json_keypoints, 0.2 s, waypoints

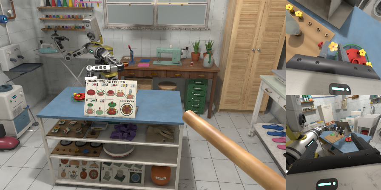R 367 -153 446, -22 97 -7, 97 23 6, 110. L 340 560 99, 20 65 -73, 96 -29 -1, 29. Base. Camera 952 2350 880, -50 -76 -42, -84 55 0
{"right": {"points": [393.9, -270.0, 454.3, 303.9, -168.1, 442.0, 430.3, -138.5, 450.0]}, "left": {"points": [316.5, 481.3, 186.3, 363.8, 552.6, 98.6, 316.5, 567.1, 98.9]}, "base": [0.0, 0.0, 0.000]}

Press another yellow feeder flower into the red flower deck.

{"right": {"points": [393.9, -270.1, 454.2, 304.0, -168.1, 441.9, 430.4, -138.6, 450.0]}, "left": {"points": [316.3, 462.2, 188.4, 361.7, 530.5, 100.1, 343.4, 539.7, 100.2]}}
